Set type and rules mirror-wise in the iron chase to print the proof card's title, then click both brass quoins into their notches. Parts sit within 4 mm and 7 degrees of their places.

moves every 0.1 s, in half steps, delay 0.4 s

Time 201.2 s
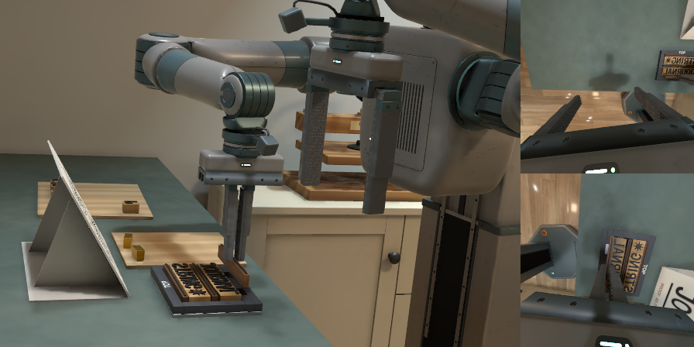C512 R499608569500600500405500469008e458536643 L530561490500600500453500588128e612516478

R501524504
R503528504
R500520502
R494512501
R488504500
R488502498
R488500498
R494500499
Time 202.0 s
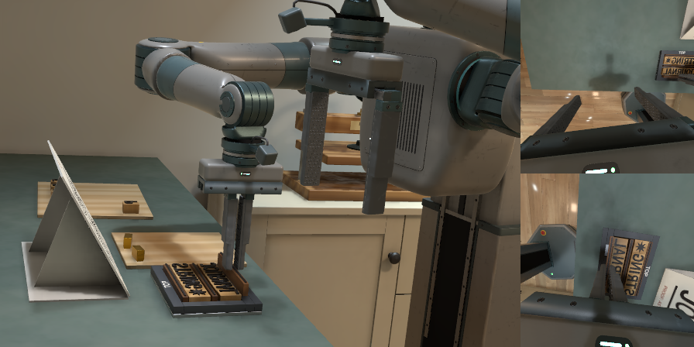C512 R499612569500600500405500469008e458538643 L530561490500600500453500588128e612516478

R498502500
R500508502
R501514504
R501514504
R501510504
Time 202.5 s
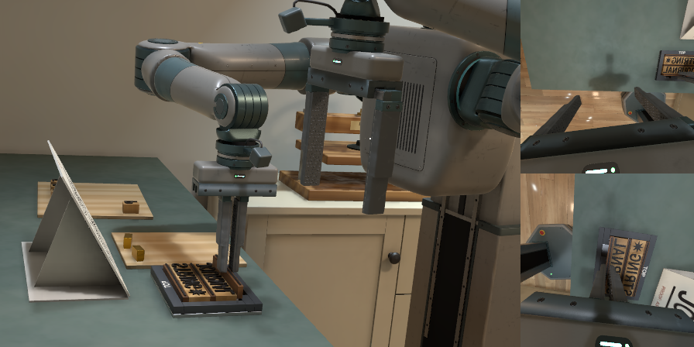C512 R497613568500600500405500469008e458538643 L530561490500600500453500588128e612516478

hold
hold
hold
R500498502500500500510
R500498502500500500506
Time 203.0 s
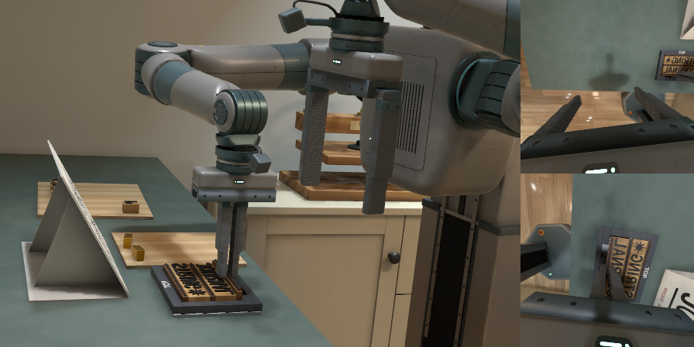C512 R497615568500600500405500469008e458540643 L530561490500600500453500588128e612516478

hold
hold
hold
hold
R502480502
R499462504500496500500
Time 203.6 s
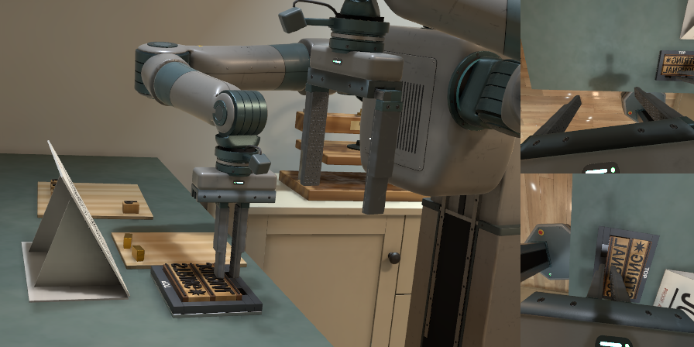C512 R497615568500600500405500469014e458540643 L530561490500600500453500588128e612516478

R486450514500480500500
R466452529500456500528
R441464549500426500500
R421474567500400500500
R407484577500382500500
R401490580500374500500
R401496582500372500500
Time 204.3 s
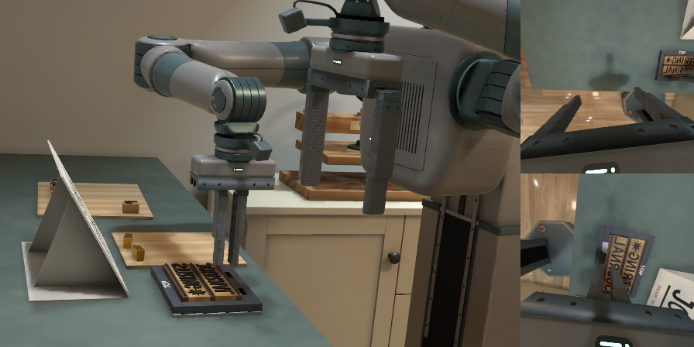C512 R495610570500600500408500461019e457536645 L531561490500600500453500588128e612516478

R401502580502372500500e476494597
R403506580502374500500
R406510575502382500500
R417514567500396500500
R437516554500418500500
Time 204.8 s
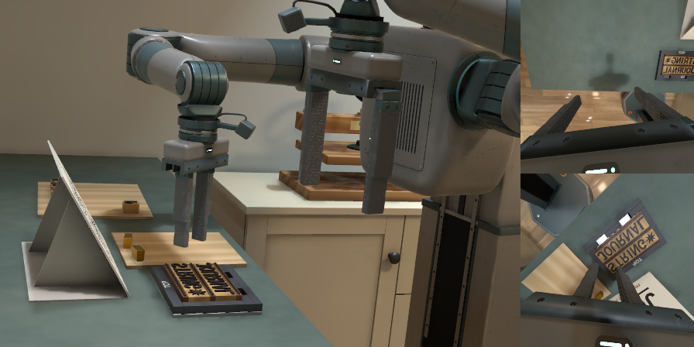C512 R478606583500600500458500409042e450534663 L530561490500600500453500588128e612516478

R457516539500444500500
R477510522500468502500
hold
hold
R501500504500498500500
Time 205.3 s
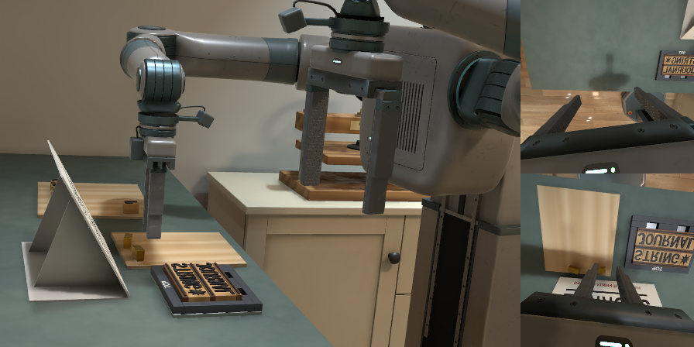C512 R461609596501600500531500405042e447534680 L530561490500600500453500588128e612516478

hold
hold
hold
hold
hold
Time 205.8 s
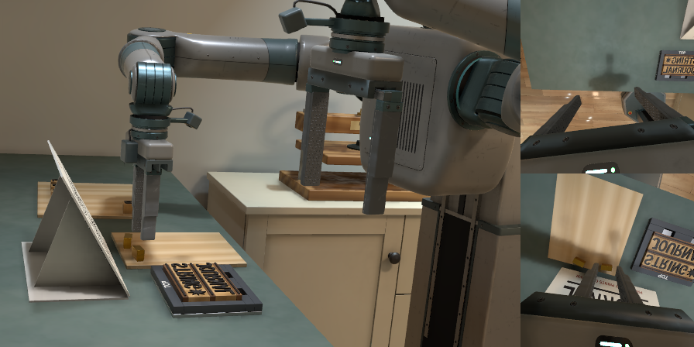C512 R458610599500600500544500410042e447535683 L530561490500600500453500588128e612516478

hold
R500514502500498500495
R501528504500496500500
R501538504
R501536504
R500526502
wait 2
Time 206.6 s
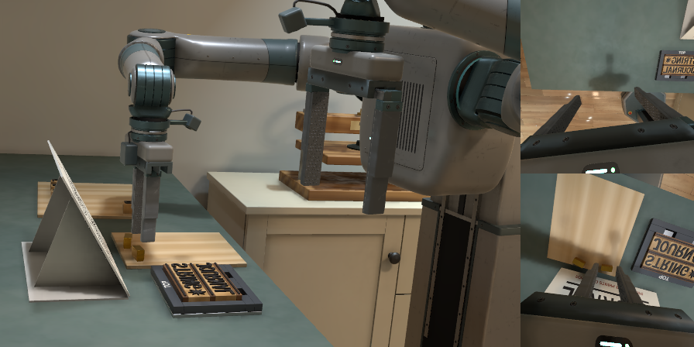C512 R458612599500600500545500411042e447536683 L530561490500600500453500588128e612516478

hold
R501500504500500500484
hold
hold
hold
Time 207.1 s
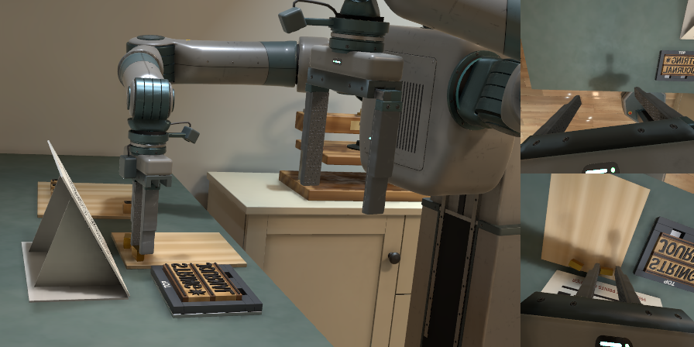C512 R458617599500600500546500411037e447539683 L530561490500600500453500588128e612516478

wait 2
R500482502
R502466502
R504448499
R510442498
R529448490500504500500
R551460478500506500500
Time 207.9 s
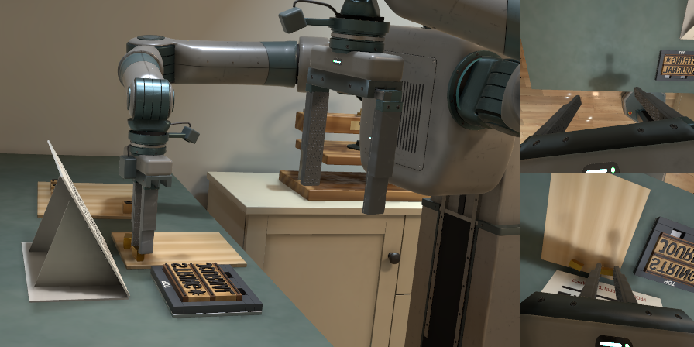C512 R458617599500600501546500411029e447539683 L530561490500600500453500588128e612516478

R583472463500510500500e505484443
R610482449500512500500e510484422
R634490437500514500500e517494396
R647498431500516500500e523500385
R642504436500516500500
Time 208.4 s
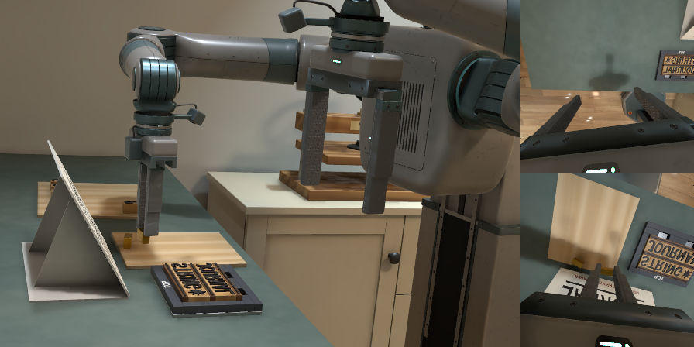C512 R461608598500600500544500410029e447534681 L530561490500600500453500588128e612516478

R625510445498514498500
R595516459498510498500
R566518472498508498500
R538514486
R519506495
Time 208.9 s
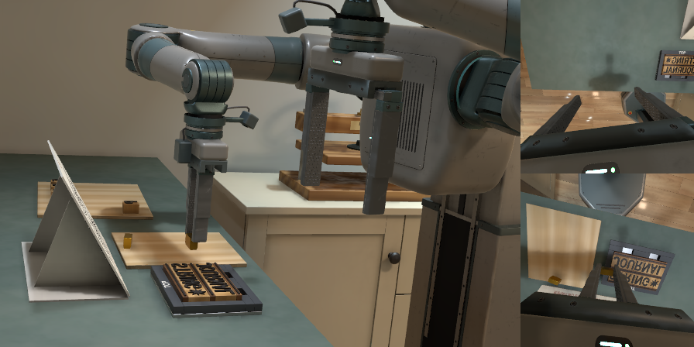C512 R485606586500600501536501407029e450532662 L531561490500600500453500588128e612516478

hold
hold
hold
hold
hold
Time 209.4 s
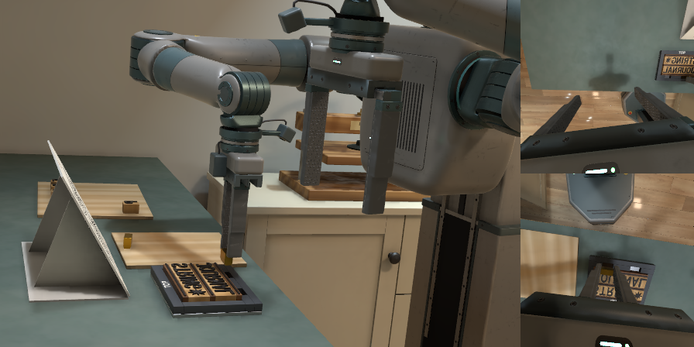C512 R498609580500600500531500405029e454535652 L530561490500600500453500588128e612516478

hold
R500512502505500503500
R500524502509500505500
R502530500511500504500
R502526500511500504500
R502518502
R500510502
R502504500
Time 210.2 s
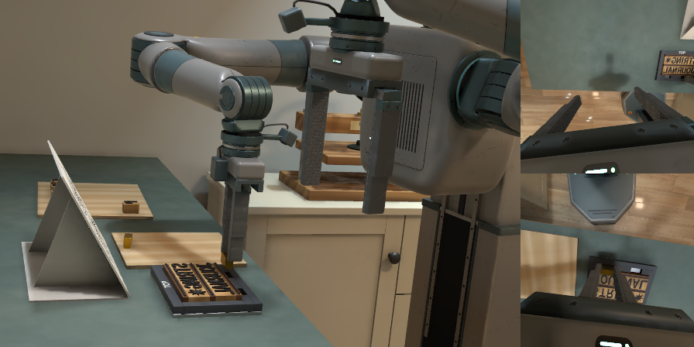C512 R498611580499600503531503405029e454536650 L530561490500600500453500588128e612516478

R502500498
R502500498498500500500
R502500500496500499500
R500502502491500497500
R500502502489500496500
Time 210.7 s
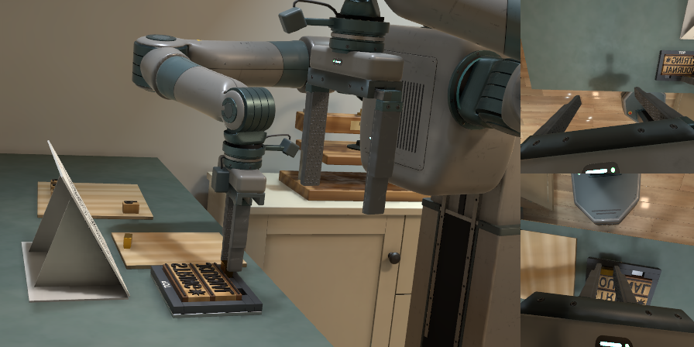C512 R499614579498600507531507405029e456537647 L530561490500600500453500588128e612516478

R501504504489500496500
R501502504491500497500
hold
hold
R500498502
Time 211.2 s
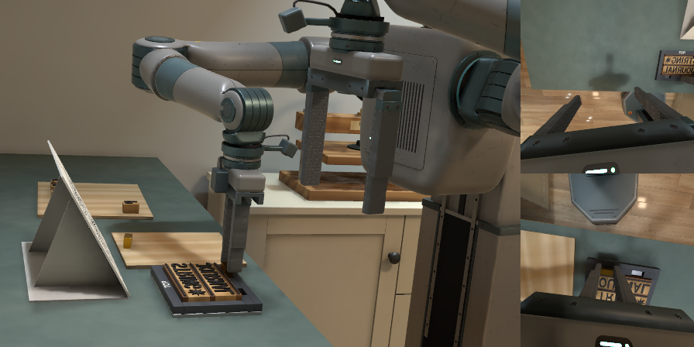C512 R499615579499600503531504405029e455538648 L530561490500600500453500588128e612516478

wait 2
R500504502
R500510502
R500516502
R500516502
R500516502
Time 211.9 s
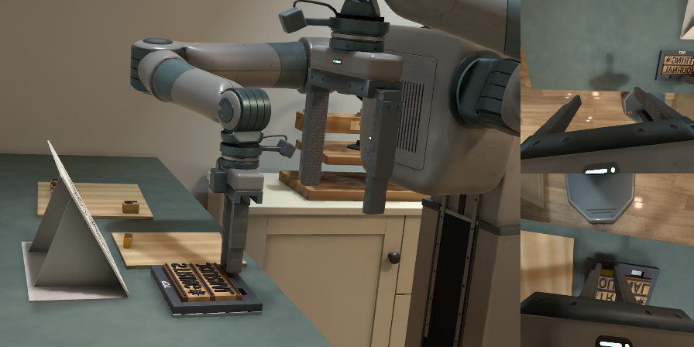C512 R498615579500600501531501405029e454539651 L530561490500600500453500588128e612516478

R500516502
hold
hold
hold
hold
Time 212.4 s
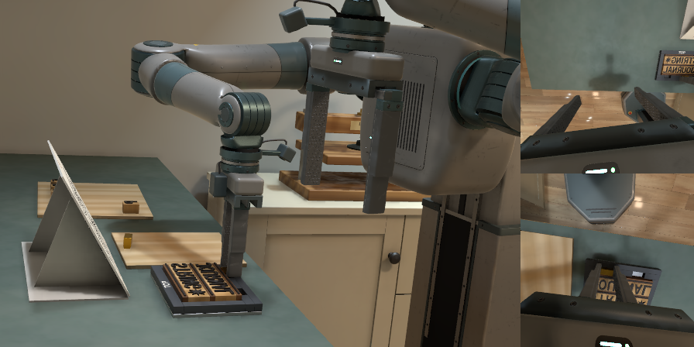C512 R499617579500600501531501405029e454540651 L531561490500600500453500588128e612516478

R500504502
R500496502
R500494502
hold
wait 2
R500494502498500500510
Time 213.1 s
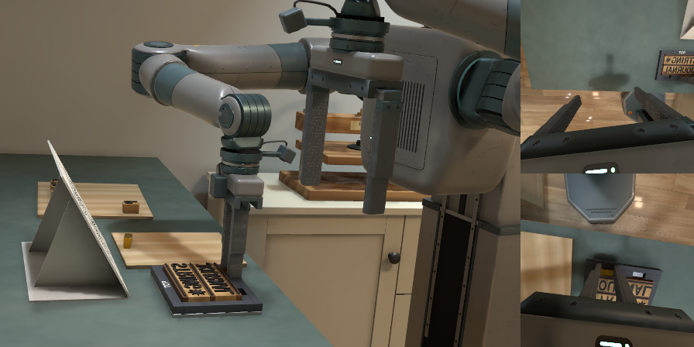C512 R499618579500600501531501405029e454541651 L531561490500600500453500588128e612516478

R500494502498500500507
hold
hold
hold
hold
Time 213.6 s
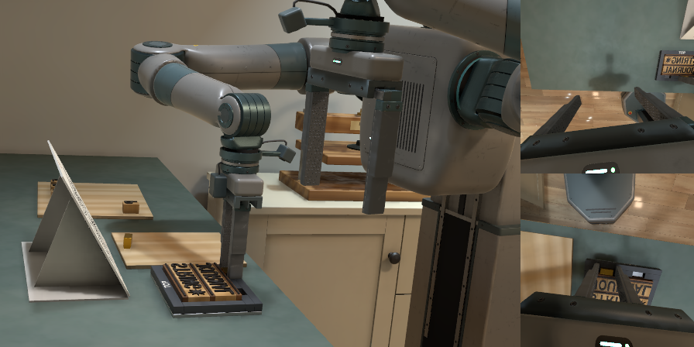C512 R499617579500600500530500405039e454540651 L530561490500600500453500588128e612516478

R500480502
R497460505
R480448517500502500500
R459450535500506500506
R428462558500512500500
R401472580500516500500
R377480596500520500500
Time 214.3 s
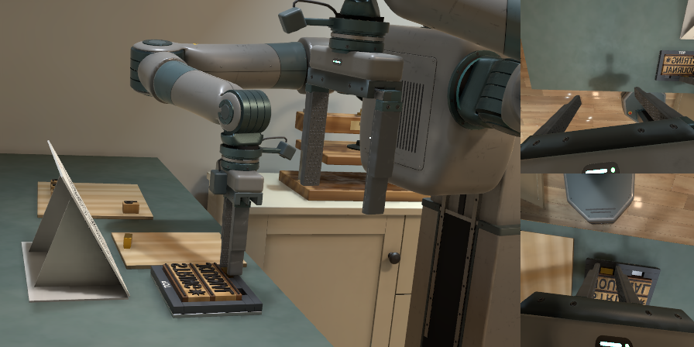C512 R498615579500600500530500405036e454539651 L530561490500600500453500588128e612516478

R365486608500522500500e472488646
R357494613500524500500e480490649
R357500613500524500500
R370506605502522500500
R388510590502518502500
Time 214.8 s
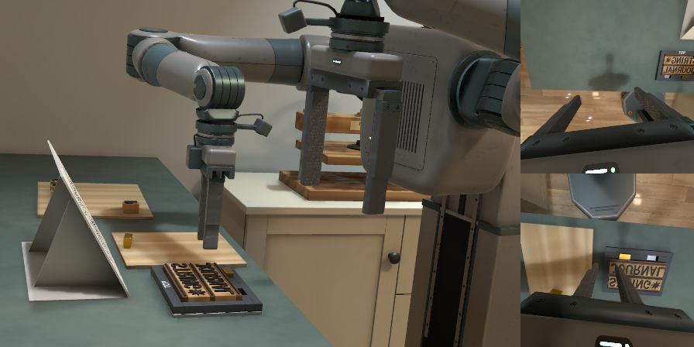C512 R485608589500600500524500403042e449534667 L530561490500600500453500588128e612516478

R415514569502514502500
R440514547
R466510529
hold
hold
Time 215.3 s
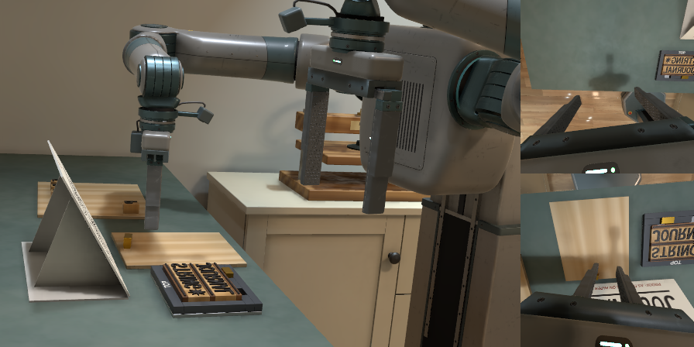C512 R459608609501600500509500400042e447534694 L530561490500600500453500588128e612516478

hold
hold
hold
hold
hold
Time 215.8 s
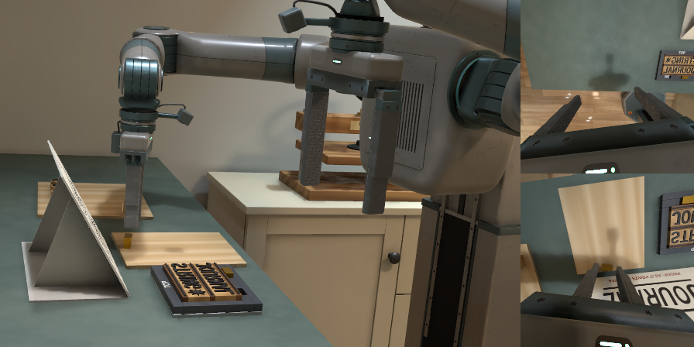C512 R451610616500600501505501400042e447535700 L530561490500600500453500588128e612516478

R502516502498498500495
R502532502498496500500
R502540502
R500536502
R500526502
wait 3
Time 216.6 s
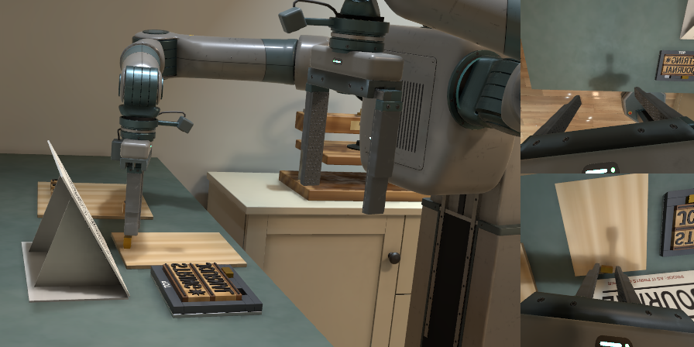C512 R451614615500600500507500400037e447537700 L530561490500600500453500588128e612516478

R502500502500500500484
hold
hold
hold
hold
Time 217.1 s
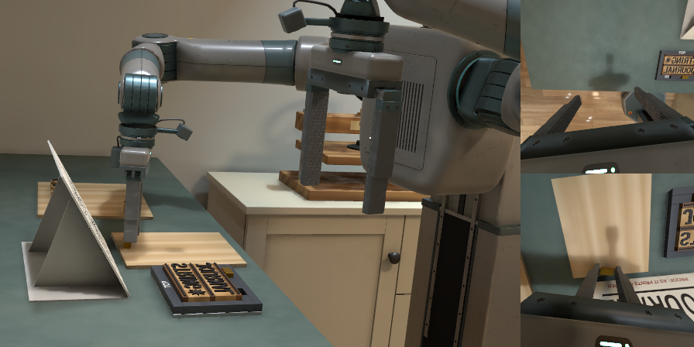C512 R451617615500600500507500400033e447539700 L530561490500600500453500588128e612516478

hold
R503484504
R503468504
R502450500
R507444495
R523450478500498500500e496470474
R542464459500494500500
R569474433500490500500
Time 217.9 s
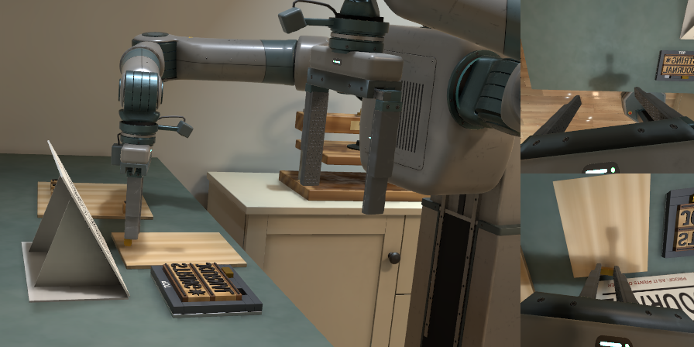C512 R451615615500600500507500400029e447538700 L530561490500600500453500588128e612516478

R591482409500488500500
R611486390500486500500
R623490376500484500500
R630494371498482498500e524500337
R633498366498482498500e535500331
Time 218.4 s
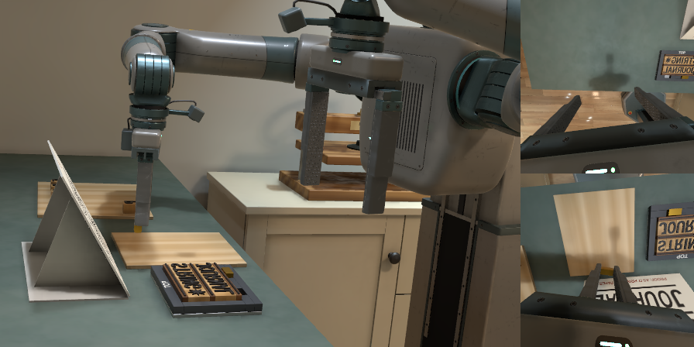C512 R458607609500600500510500400029e447533695 L530561490500600500453500588128e612516478

R635502366498482498500
R634506370498484500500
R622508382498486500500
R604512399498488500500
R578512425498490500500
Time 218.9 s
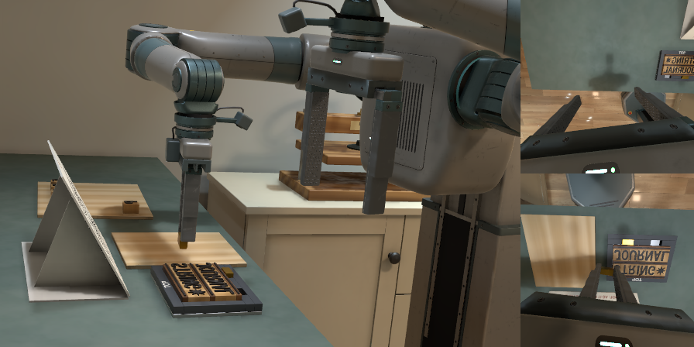C512 R481606584500600501521501402029e449532666 L530561490500600500453500588128e612516478

R555514449498492500500
R532510473
hold
R506500497
hold
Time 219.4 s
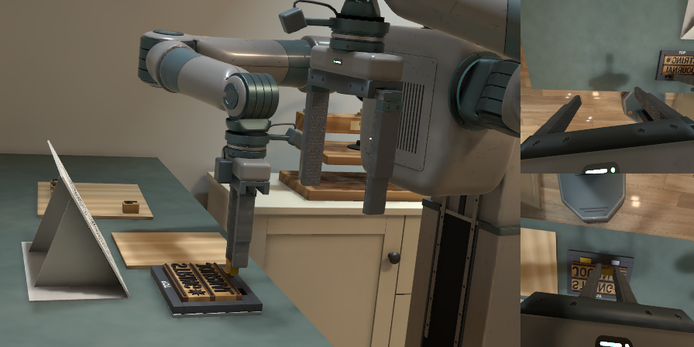C512 R502608563500600501529501404029e460534638 L531561490500600500453500588128e612516478

hold
hold
hold
hold
R501496504
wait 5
R500510502504500501500
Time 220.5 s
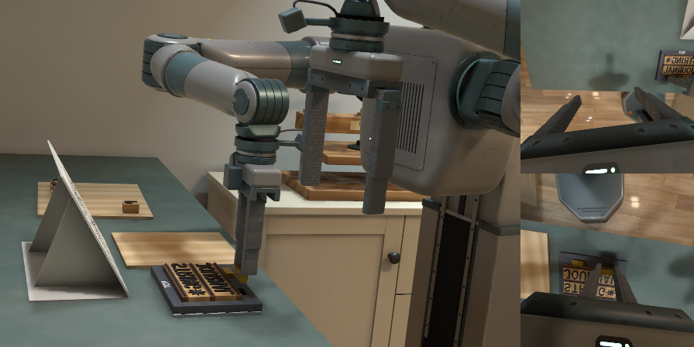C512 R504609561500600500531500405029e462535634 L530561490500600500453500588128e612516478

R500524502509500503500
R502530500510500502500
R502526500510500502500
R502516500
hold
R502502502
R502500500
R502500498
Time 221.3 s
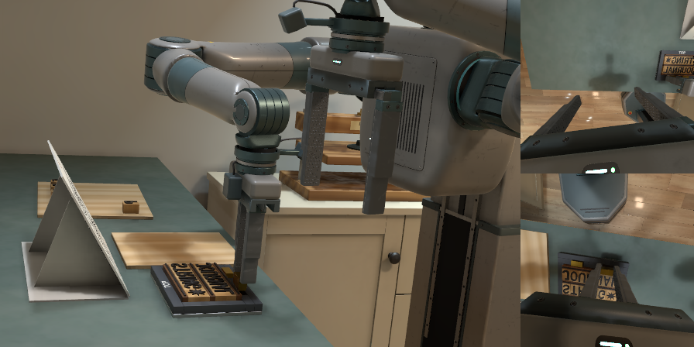C512 R504613560499600505531505405029e464537631 L530561490500600500453500588128e612516478

R502500500496500501500
R500502502494500499500
R501502504490500498500
R501502504489500496500
R501502504491500497500
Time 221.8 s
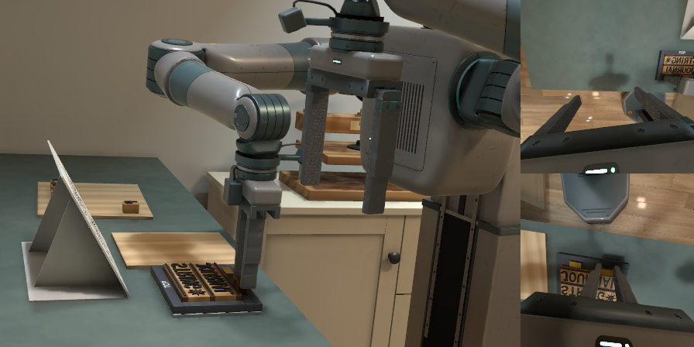C512 R505615560498600506531507405029e465538630 L530561490500600500453500588128e612516478

hold
hold
hold
R500504502
R500510502
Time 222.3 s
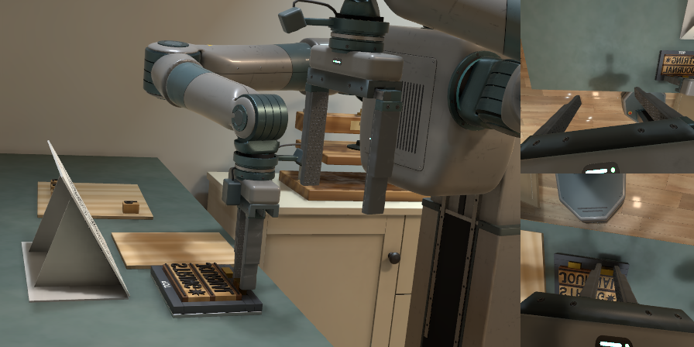C512 R504615560500600501531501405029e463539633 L530561490500600500453500588128e612516478

R500514502
R501516504
R500514502
R500514502498500500500
R500516502
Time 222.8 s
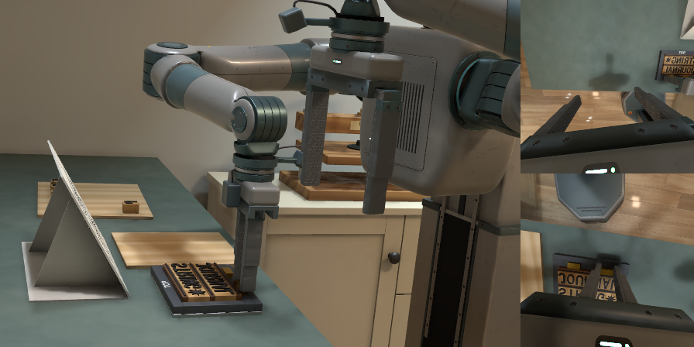C512 R504617560500600501531501405029e463539633 L530561490500600500453500588128e612516478

hold
hold
hold
R498502502
R500494502
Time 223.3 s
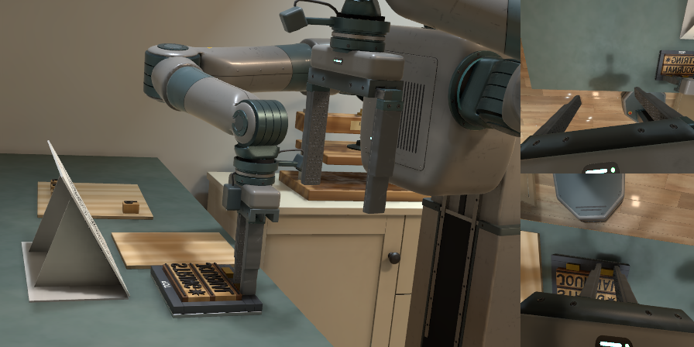C512 R505618560499600500531500405030e463540634 L531561490500600500453500588128e612516478

R500492502
hold
hold
hold
R500492502500500500510
R500492502500500500507
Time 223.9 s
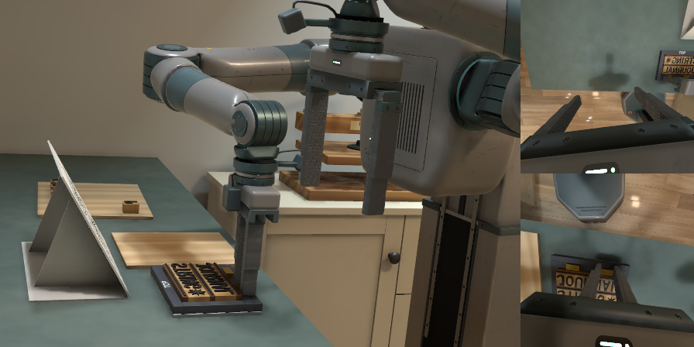C512 R505618560500600500531500405029e463540634 L530561490500600500453500588128e611516478

hold
hold
hold
R500500502
hold
hold
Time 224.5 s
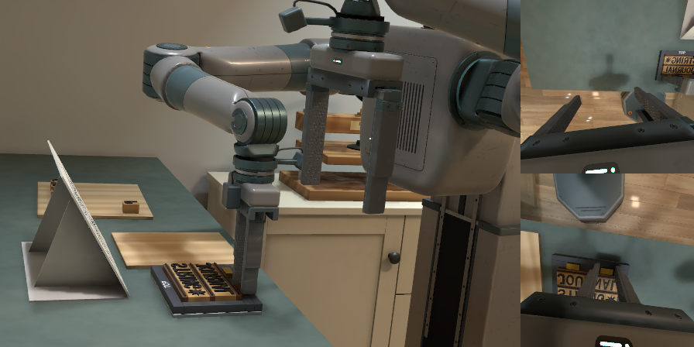C512 R505617560500600500531500405036e463540634 L531561490500600500453500588128e612516478

R501480504
R497458505500500500524
R481434505
R458418506
R429406509
R405398512
R397398514
